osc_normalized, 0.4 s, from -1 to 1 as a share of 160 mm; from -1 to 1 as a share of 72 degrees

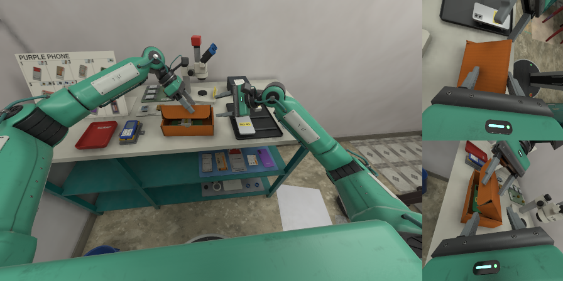R 619 -92 136, 39 82 -42, 73 1 69, 64. L 646 19 125, -17 -56 -81, -98 8 16, 62. Base. Camera 133 -10 470, 67 -7 -74, -10 -99 0

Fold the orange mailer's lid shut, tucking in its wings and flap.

[0.152, -0.112, 0.158, -0.088, 0.009, -0.029, -0.17, -0.057, 0.013, -0.120, -0.017, -0.179, 0.002, -0.09, 0.000, 0.000, 0.000]
